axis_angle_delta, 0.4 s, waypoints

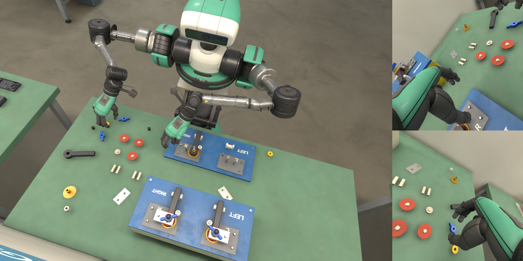R 463 -317 140, 0 0 -100, 94 -34 0, 32, tips 15 23 125, 24 71 126, 6 70 125, -10 40 66, -21 39 60. L 452 -36 127, -1 -1 -100, -88 47 0, 72, tips 15 -3 125, 24 -91 126, 6 -91 125, -10 -40 66, -22 -39 60. Base. Camera 912 128 990, -52 -8 -85, -27 96 8

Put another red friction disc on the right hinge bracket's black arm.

right position: 1.6 -8.2 1.4; rotation: -0.05 -0.02 1.00 14.9; gripper: 3.2; thumb: 0.0 0.0 0.0; index: 0.0 0.0 0.0; middle: 0.0 0.0 0.0; ring: 0.0 0.0 -0.1; little: 0.0 0.0 0.0
left position: 1.0 -13.3 -2.6; rotation: -0.04 -0.05 -1.00 11.8; gripper: 7.2; thumb: 0.0 0.0 0.0; middle: 0.0 -0.1 0.0; ring: 0.0 0.0 0.1; little: 0.1 0.0 0.0
base: 0.0 0.0 0.0
